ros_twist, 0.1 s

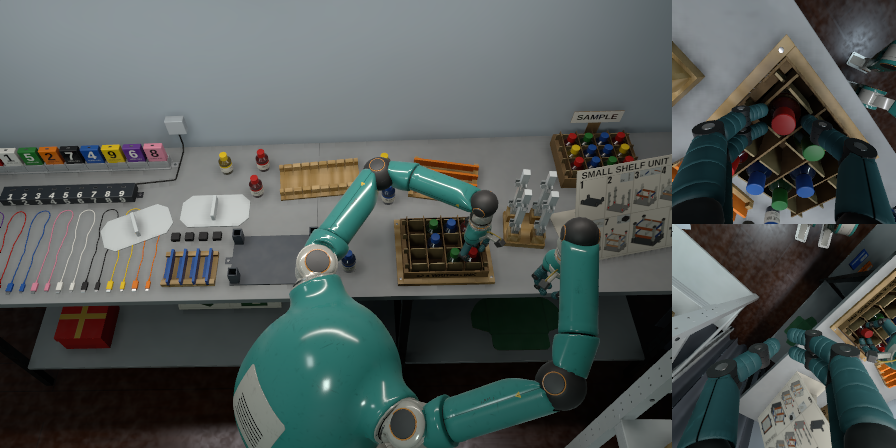R 529 -139 311, -1 -1 -100, -27 96 -1, 8, tips 0 -13 145, 12 11 146, -12 12 146. L 548 140 84, 2 -1 -100, -96 -27 -1, 36, tips 0 28 146, 12 -25 147, -12 -26 147. Base. Camera -169 -494 1551, 24 52 -82, 88 -48 -5

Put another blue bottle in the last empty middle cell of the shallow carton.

right_twist: {linear: {x: 0.000, y: 0.000, z: 0.000}, angular: {x: 0.00, y: 0.00, z: 0.00}}
right_gripper: {position: 0.008}
right_thumb: {thumb_x: 0.000, thumb_y: 0.000, thumb_z: 0.000}
right_index: {index_x: 0.000, index_y: 0.000, index_z: 0.000}
right_middle: {middle_x: 0.000, middle_y: 0.000, middle_z: 0.000}
left_twist: {linear: {x: -0.005, y: 0.024, z: 0.055}, angular: {x: 0.00, y: 0.00, z: 0.00}}
left_gripper: {position: 0.037}
left_thumb: {thumb_x: 0.000, thumb_y: 0.000, thumb_z: 0.000}
left_index: {index_x: 0.000, index_y: 0.000, index_z: 0.000}
left_middle: {middle_x: 0.000, middle_y: 0.000, middle_z: 0.000}
cmd_vel: {linear: {x: 0.000, y: 0.000}, angular: {z: 0.00}}
